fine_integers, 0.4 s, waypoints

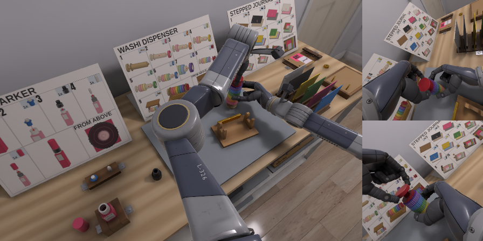R 651 -127 929, 52 82 -24, 85 -53 0, 39, tips 16 15 124, 23 70 125, 6 69 125, -10 43 56, -22 41 51. L 651 -123 1006, 0 0 -100, -81 59 0, 22, tips 15 -20 124, 15 -70 125, 7 -45 63, -10 -41 57, -21 -41 52. Base. Camera 148 257 1507, 60 -18 -78, -33 -94 -3
65126,-12725,92914,-18289,-10127,-14363,3934,1566,1528,12433,2285,6982,12519,648,6942,12490,-1033,4307,5621,-2192,4146,5087,65106,-12276,100599,-14179,28014,53,2221,1499,-2030,12439,1537,-7045,12549,669,-4458,6302,-1009,-4114,5687,-2140,-4095,5162,0,0,0

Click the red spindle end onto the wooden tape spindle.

65192,-12745,92794,-18323,-10109,-14333,2444,1693,4492,11726,2166,5425,12149,543,5508,11989,-1067,4256,5583,-2151,4144,5081,65106,-12276,100199,-14179,28011,51,2574,1487,-1685,12446,1545,-7352,12556,669,-4372,6391,-959,-4070,5729,-2071,-4079,5167,20,57,-4
